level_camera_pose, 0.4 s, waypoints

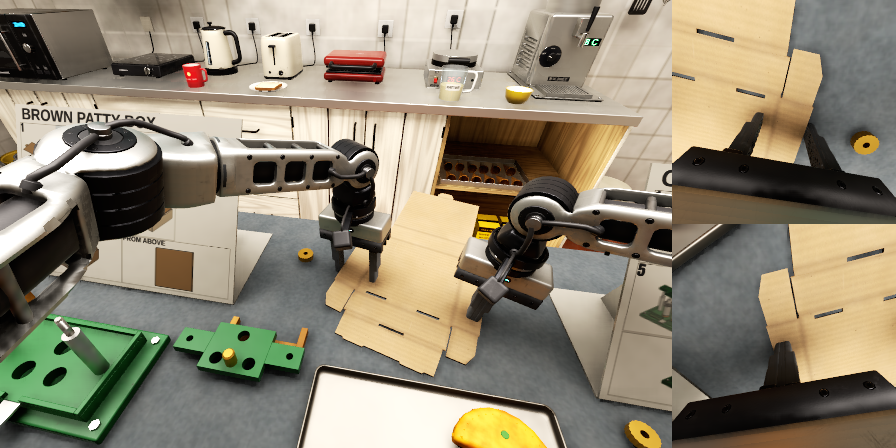R 223 412 309, -9 99 5, -89 -10 45, 0. L 38 411 402, 7 100 -4, -89 8 45, 57. Base. Camera 427, 0 61 79, 100 0 0
R556603327491599505411490545000 L509603350507600496411508545057 B500500500

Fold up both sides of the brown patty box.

R556605327491599505411490545000 L514600349513599493412514545055
